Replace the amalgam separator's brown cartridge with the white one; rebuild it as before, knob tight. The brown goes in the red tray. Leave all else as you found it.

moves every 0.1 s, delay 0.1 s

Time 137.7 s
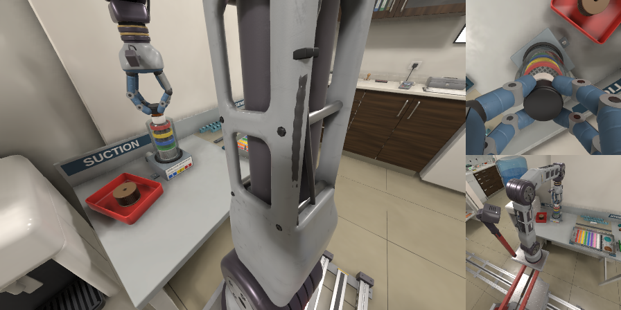C534 R446536360500600500402500482015t520486645i518517646m482516646r482484645e507473287

R500498500500547501500
R500498500500548500500
R499498500499548500500
R499498500500547501500t498526486i501461476m501462476r501538476
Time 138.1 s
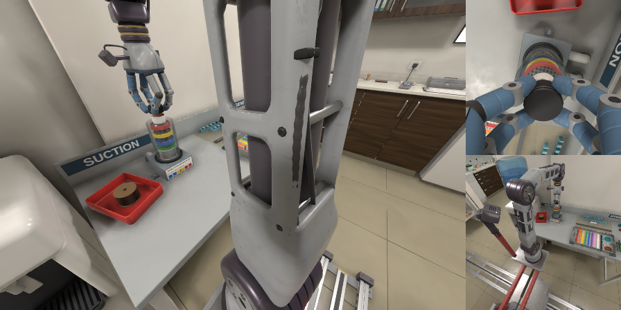C534 R446536360500600500412500548015t520486645i518516646m482516646r482484645e507473287

R500498500500547501500t497528485i501459474m501460474r501541474
R500498500500547501500t497531481i501455468m501456468r501545468
R499498500500547501500t498534478i501451463m501452463r501548463
R499498500500547501500t498531481i501455468m501456468r501544468
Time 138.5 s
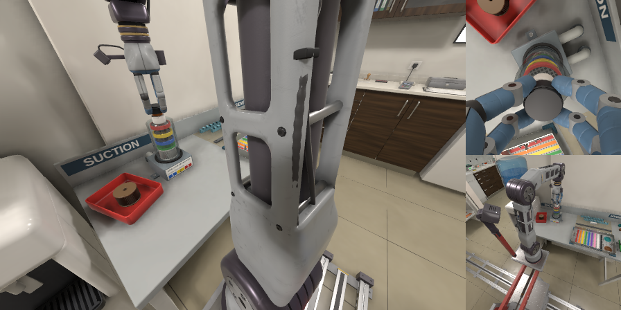C534 R446536360500600500462500592015t520486645i518516646m482516646r482484645e507473287

R499498500500547501500t498534478i501452463m501452463r501548463
R499498500500547501500t498536476i501450460m501451460r501550460
R499498500500547501500i501450460m501451460r501550460
R499498500500547501500i501450460m501451460r501549460
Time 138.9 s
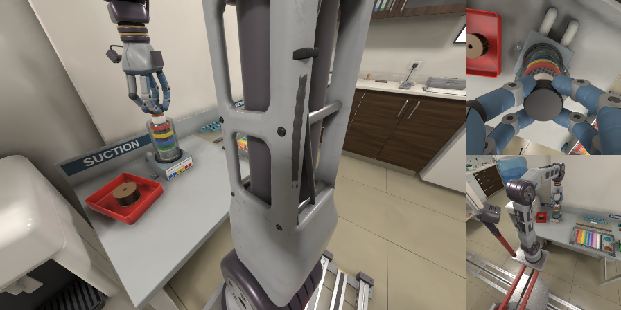C534 R446536360501600500536500593014t520486645i518516645m482516645r482484645e507473287

R499498500500547501500i501450460m501451460r501549460
R499498500500548501500i501450460m501451460r501549460
R500498500500548501500i501450460m501451460r501549460
R500498500500547501500i501450460m501451460r501549460
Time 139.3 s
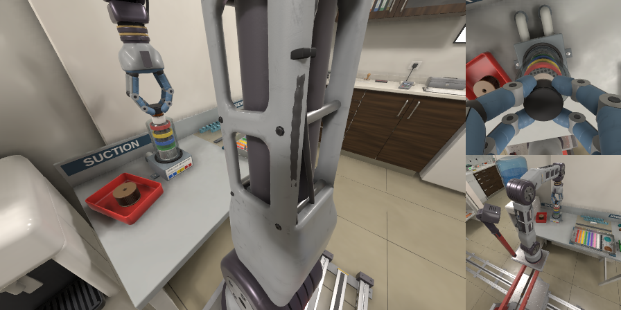C534 R446536360501600500582499557014t520486645i518516645m482516645r482484645e507473287

R500498500501547501500i501450460m501451460r501549460
R499498500501547501500t497530482i502455469m502456469r502544469
R499498500500547501500t497525486i502461476m502462476r502538476
R500498500500547501500t497527485i502459473m502460473r502540473
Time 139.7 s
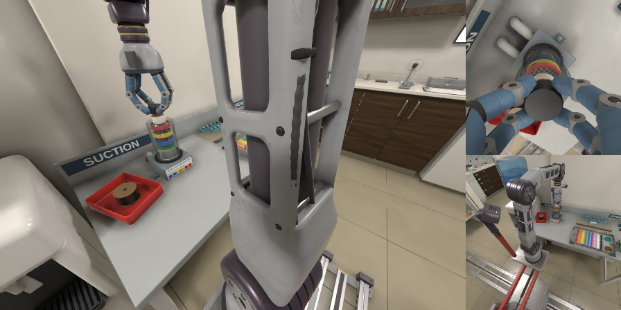C534 R446536360501600500600499493014t520486645i518516646m482516646r482484645e507473287

R500498500501541501500t498531482i502455468m502456468r502544468
R500498500501532500500t498534478i502451463m502452463r502548463
R500498500500520500500t498529483i502457471m502458471r502542471
R500498500500509500500t497525486i502461476m502462476r502538476
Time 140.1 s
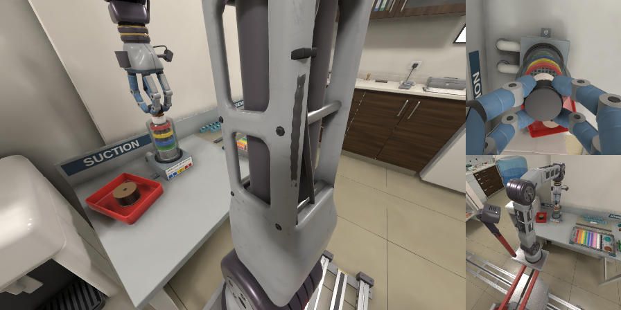C534 R446537360501600499582499443014t520486645i518516646m482516645r482484645e507473287

Rt497527485i502459473m502460473r502541473
Rt497531482i502455468m502456468r502545468
Rt498534478i502451462m502452462r502548462
Rt498529483i502457471m502458471r502542471
R500497500t498525487i502461476m502462476r502538476
R500496500i502461476m502462476r502538476
Rt497527485i502459473m502460473r502541473
Rt497531482i502455468m502456468r502545468
Rt497534478i502451462m502452462r502548462
Rt497536477i502450460m502451460r502549460
R500500500i502450460m502451460r502549460
Ri502450460m502451460r502549460
Ri502450461m502451460r502550460
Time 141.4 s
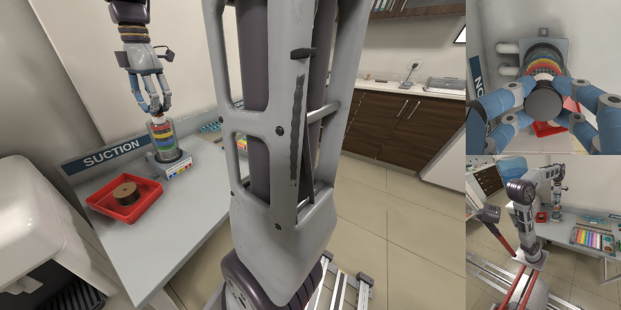C534 R446537360500600499580499440014t519486645i518516645m482516645r482484645e507473288

Ri502450461m502451460r502549460
Rt498529483i502457471m502457470r502543470
R500498500501498500500t499512495i501481492m501481492r501519492
R500496500501497500500t500499500i500500501m500500501r500500501
R500496500501497500500i500501500m500501500r500499500
hold
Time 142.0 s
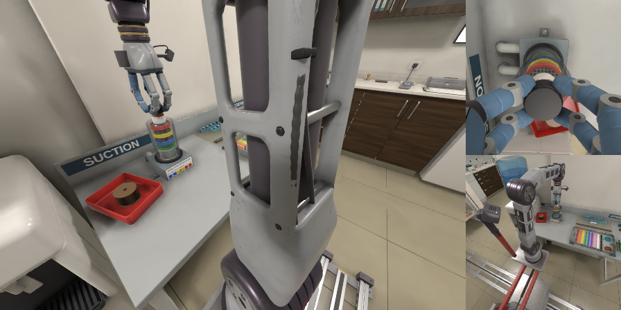C534 R446536360501600500582499442019t520484646i518519647m482518647r482482647e507473287

Rt499500499i500499499m500500499r500500499
Rt499498499i500501499m500501499r500499499
Rt499493499i500505499m500505499r500494499
R500499500500496500500t499488500i500510499m500510499r500489499
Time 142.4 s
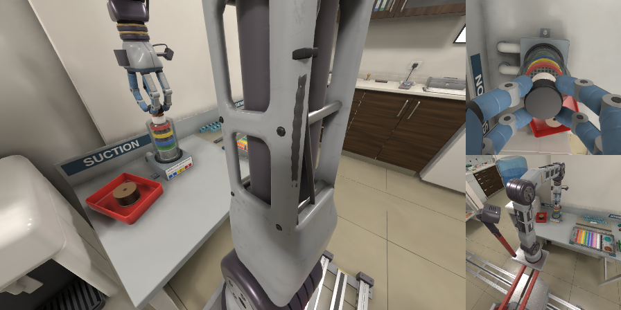C534 R446536360500600500582500443023t519482646i518520646m482520646r482480646e507473287

R500500500500486500500t499484501i500513500m500515500r500486500
R500501500500472500500t499497501i500501501m500501501r500499501
R500500500500456500500t500514498i500481496m500481496r500519496
R500500500500445500500t500501501i500499501m500499501r500501501
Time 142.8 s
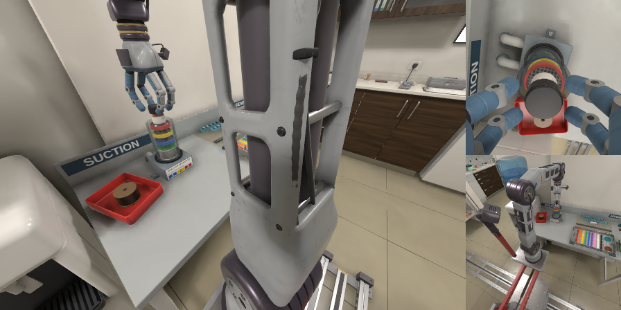C534 R446536360500600500595500468042t518470646i518529646m482529646r482471646e507473287

R500500500500440500500t500500501i500500501m500501501r500499501
R500500500500439499500t500498501i500505502m500506502r500494502
R500500500501440499500t500515496i500480494m500480494r500519494
R500500500500440500500t500501500i500499500m500499500r500501500
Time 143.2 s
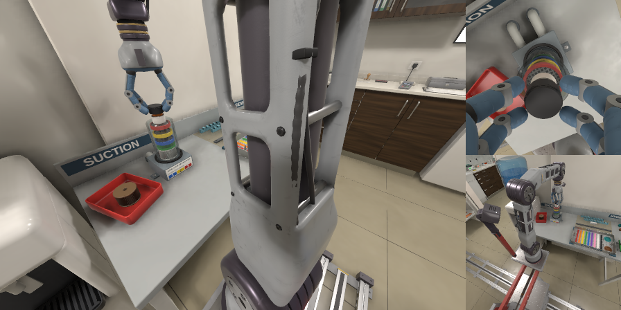C534 R446536360501600500581499559028t518478646i518522646m482522646r482478646e507473287

R501500500500439500500t500499501i500501501m500501501r500499501
R500500500500439500500i500506501m500506501r500494502
R500500500501439500500
R500500500500443500500t500503500i500497500m500497500r500502500
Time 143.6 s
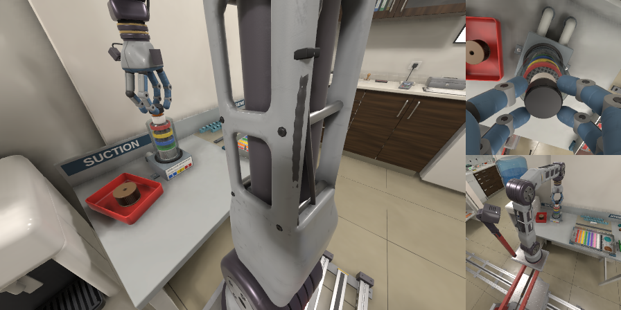C534 R446536360500600500506500600030t518477647i518523647m482523647r482477647e508473287

R500500500500454499500t500506500i500495500m500495500r500507500
R500500501500468499500i500491500m500491500r500510500
R500500500500483500500i500495500m500495500r500505500
Rt500504498i500495498m500496498r500505498
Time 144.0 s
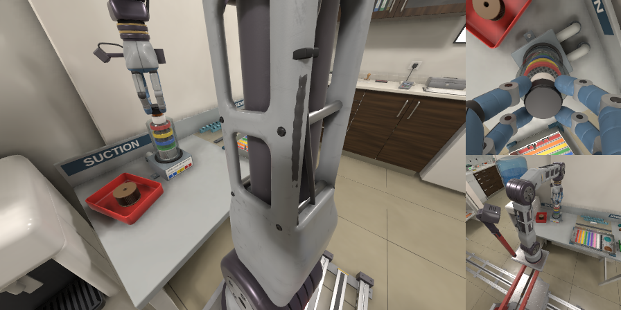C534 R446535360500600500459500591022t519481647i518519647m482519647r482481647e507473287

Rt500521490i500473486m500473486r500528486
Rt500534480i500455469m500455469r500545469
Rt499539473i500448458m500449459r500551458
Rt499537475i500449460m500451461r500550460
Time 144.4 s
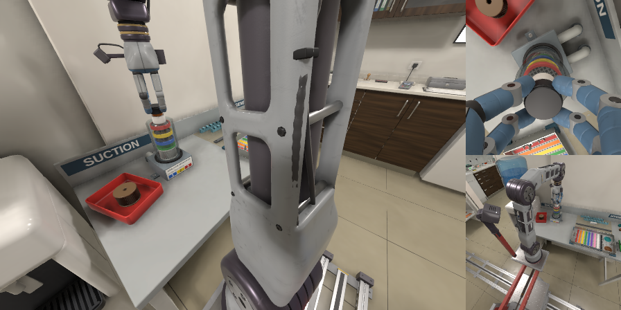C534 R446536360500600500458500591015t520485645i518516645m482516645r482484646e507473287

R500499500t498536476m500451461
Rt498535477
Ri500450461
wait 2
R500499500500509501500
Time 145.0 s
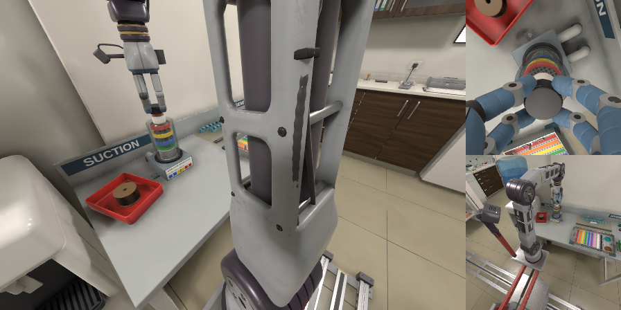C534 R446536360500600500458500591014t520487645i518516645m482516645r482484645e507473287

R500499500500520501500
R500499500499532500500
R500499500499541501500
R500499500500545501500
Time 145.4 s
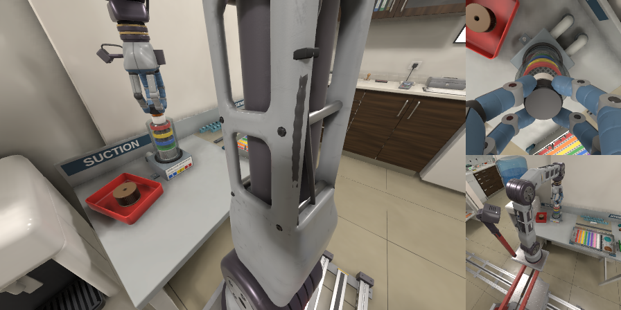C534 R446536360501600500498500600014t520487645i518516645m482516645r482484646e507473287

R500499500500546501500
R500499500499546501500
R500499500500546501500
R500499500500546501500
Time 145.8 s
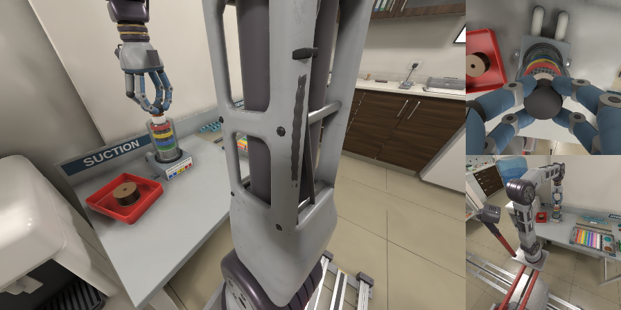C534 R446536360501600500553500585014t520486645i518516645m482516645r482484646e507473287

R500499500500546501500
R500499500500547501500
R500499500500545501500
R500499500500535501500
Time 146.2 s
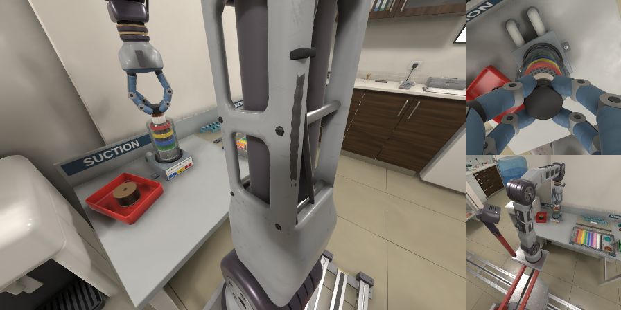C534 R446536360501600500594499535014t520487645i518516645m482516645r482484645e507473288

R500500500500495500500
hold
Rt497534478i501450460m501452461r501549459
Ri501450461m501453462r501549460
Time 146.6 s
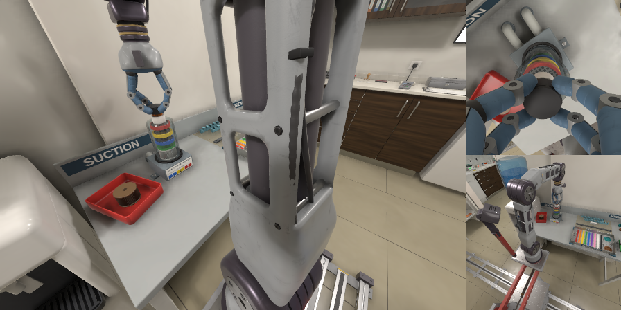C534 R447536360502600499595499531013t522487644i518516645m482514645r482485645e507473288

Ri501450461m501453462r501549460
R500500500500500500500i501450461m501453462r501549460
Rt495533478i502450460m502453461r502549459
Ri502450460m502453461r502549459
Ri502450461m502453462r502549460
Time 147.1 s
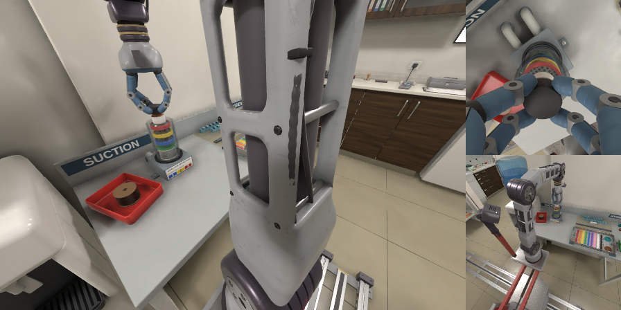C534 R447536360502600499595498530014t521487644i518516645m482514645r482485645e507473288

Rt496532480i502453466m502456467r502546465
Rt498515493i501475488m501477488r501524488
R499499500501500501500t500499500i500499500m500499500r500501500
Ri500501500m500501500r500499500
R499499500500501501500t500499500
R500499501500501500500i500499500m500500499r500500499
R500497501t499499500i500500499m500500499r500499500
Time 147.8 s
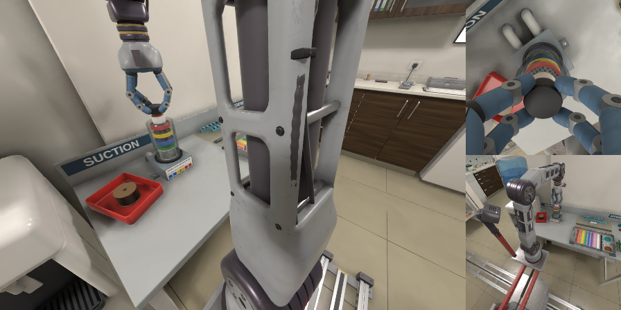C534 R446536360501600499596499529019t522485645i518519646m482517646r482483646e507473288

R499492500t499494500i500504500m500506500r500494500
R500487500t498487501i500510500m500511500r500489500
R502478499t498482501i500515500m500516500r500484500
R504469497t498485501i500514501m500515501
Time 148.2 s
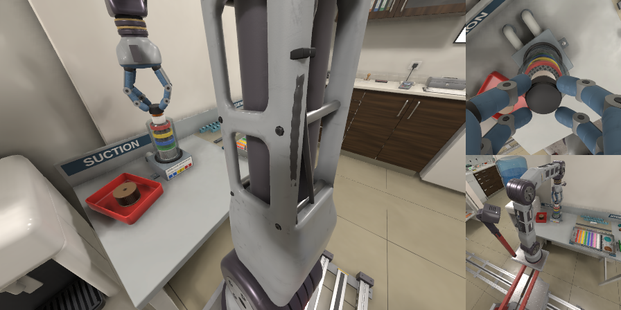C534 R446533360501600500596499529028t521479645i518523646m482522646r482478646e507473288

R511466490t498488501i500512501m500512501r500488501
R520470483t499491500i500510500m500511500r500490500
R523477482t499493500i500507500m500508500r500492500
R518485486
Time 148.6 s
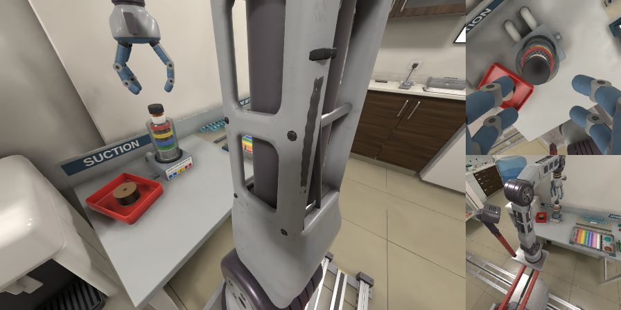C534 R451520356501600500596499529061t519461647i518538647m482538647r482462647e510472284

R510492491
Ri500501500
hold
hold
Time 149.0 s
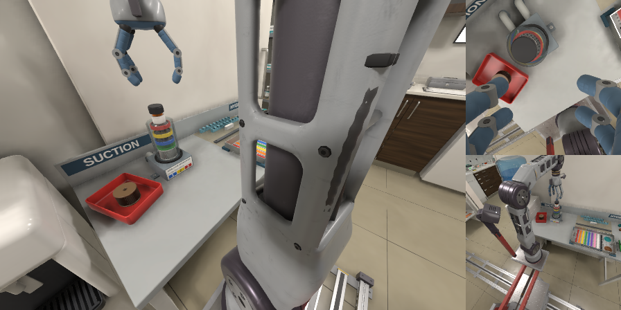C534 R456516352501600500596499529069t518457646i518542647m482543646r482458646e514472280

hold
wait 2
R500501500
hold
hold
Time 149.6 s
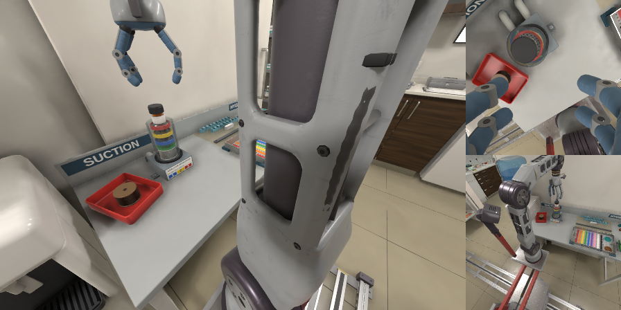C534 R456516352501600500596499529069t518457646i518543647m482543646r482458646e514472280

hold
hold
hold
hold
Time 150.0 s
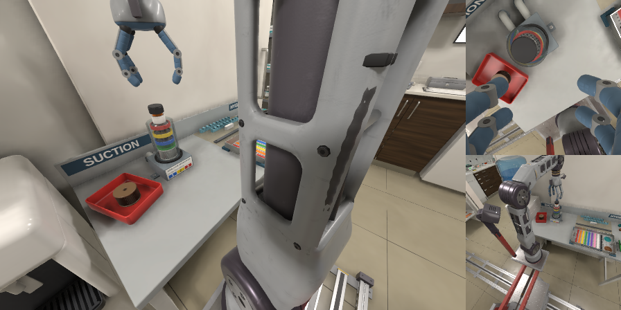C534 R456516352501600500596499529069t518457646i518543647m482543646r482458646e514472280

hold
hold
hold
